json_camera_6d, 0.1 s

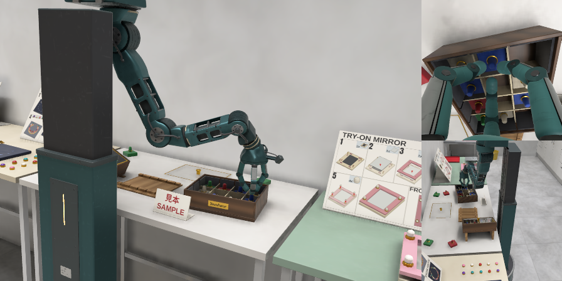R 141 164 1347, -4 97 23, -88 7 -47, 20, tips 0 -18 153, 15 9 152, -16 9 152. Base. Camera 538, 6 -97 -23
{"arm": {"position": [0.141, 0.164, 1.347], "rotation": [0.474, 0.217, -0.853, -0.879, 0.074, -0.470], "gripper": 0.020, "thumb": [0.000, -0.018, 0.153], "index": [0.015, 0.009, 0.152], "middle": [-0.016, 0.009, 0.152]}, "base": [0.000, 0.000, 0.000]}

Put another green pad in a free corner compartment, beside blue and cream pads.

{"arm": {"position": [0.131, 0.137, 1.354], "rotation": [0.520, 0.213, -0.827, -0.853, 0.086, -0.514], "gripper": 0.023, "thumb": [0.000, -0.020, 0.153], "index": [0.017, 0.010, 0.152], "middle": [-0.017, 0.010, 0.152]}, "base": [0.000, 0.000, 0.000]}
